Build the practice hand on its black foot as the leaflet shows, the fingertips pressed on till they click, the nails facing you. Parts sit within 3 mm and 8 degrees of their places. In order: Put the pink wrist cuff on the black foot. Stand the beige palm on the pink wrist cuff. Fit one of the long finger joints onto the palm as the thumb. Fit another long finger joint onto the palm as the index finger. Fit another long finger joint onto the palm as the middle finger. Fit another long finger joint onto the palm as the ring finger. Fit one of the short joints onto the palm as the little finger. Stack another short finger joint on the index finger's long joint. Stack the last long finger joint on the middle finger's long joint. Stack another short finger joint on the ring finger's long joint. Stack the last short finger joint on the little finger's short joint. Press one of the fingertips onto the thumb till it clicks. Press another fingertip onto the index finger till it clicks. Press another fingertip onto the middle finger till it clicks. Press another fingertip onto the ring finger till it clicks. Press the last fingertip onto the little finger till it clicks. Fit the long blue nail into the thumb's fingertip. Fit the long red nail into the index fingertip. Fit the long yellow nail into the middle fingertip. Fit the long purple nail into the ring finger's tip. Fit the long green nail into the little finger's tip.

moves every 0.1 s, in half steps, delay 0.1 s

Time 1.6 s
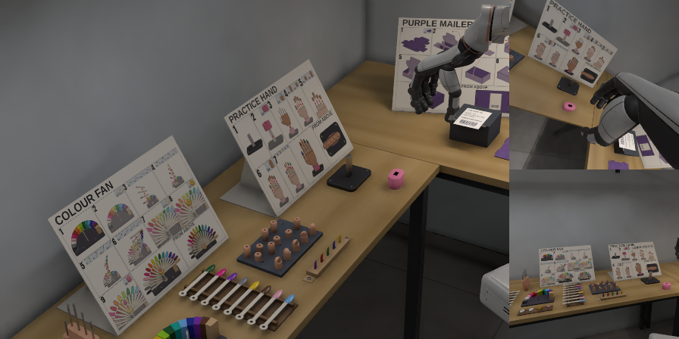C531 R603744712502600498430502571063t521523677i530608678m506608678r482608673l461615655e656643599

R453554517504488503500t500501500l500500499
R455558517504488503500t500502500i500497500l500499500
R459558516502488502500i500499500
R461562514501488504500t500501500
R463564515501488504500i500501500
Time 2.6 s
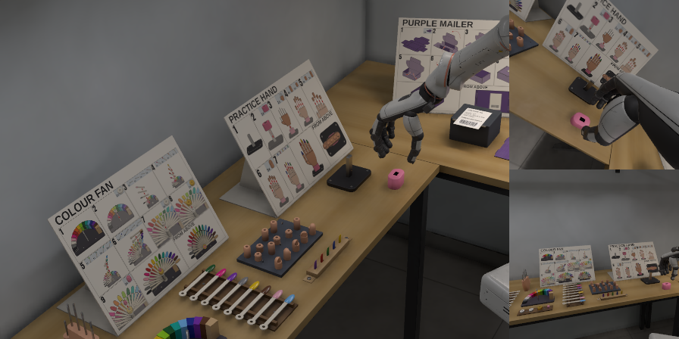C531 R582779721501600499415502553060t522526677i530607678m506607678r482608673l461611655e644656627

R500542502
R502522500
R502506498502500500500
hold
R500498500
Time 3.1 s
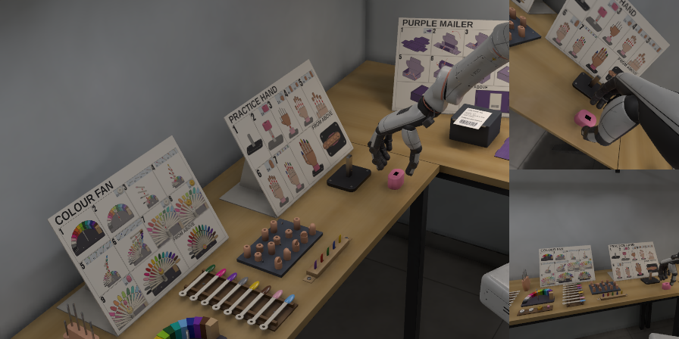C531 R582787721501600500414501552060t522526677i530607678m506607678r482608673l461611655e642660632

hold
hold
hold
hold
hold
hold
R503496496
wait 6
R501508496t500505500i500494500m500495500r500495500l500494500
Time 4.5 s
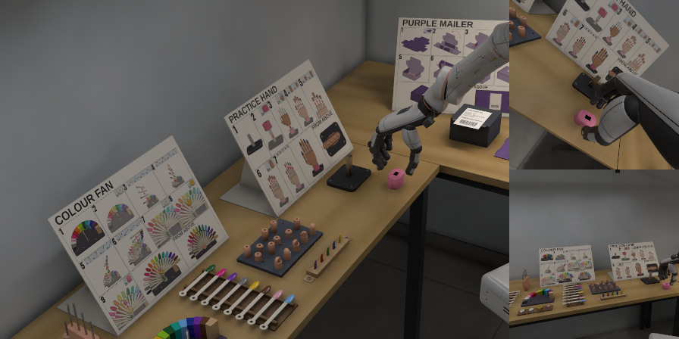C531 R582787721501600500414501552060t522526677i530607678m506607678r482608673l461611655e642660632

R501520492
R501526492500502500500t500505500i500494500m500495500r500495500l500494500
R501524492t500504500i500494500m500495500r500495500l500494500
R501520494t500504500i500494500m500495500r500495500l500495500
R500514498t500504500i500494500m500495500r500495500l500495500
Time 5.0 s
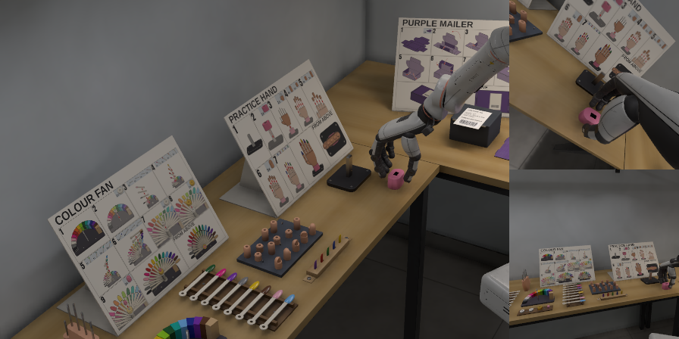C531 R582793719501600499415501552046t522532677i530598678m506600678r482601673l461602655e641661634

R500506500t500504500i500494500m500495500r500495500l500495500
R502502498t500505500i500494500m500495500r500495500l500495500
R502500498t499505500i500494500m500495500r500495500l500495500
Rt499505500i500497500m500495500r500495500l500495500
Rt499500500i500499499m500495500r500495500l500495500
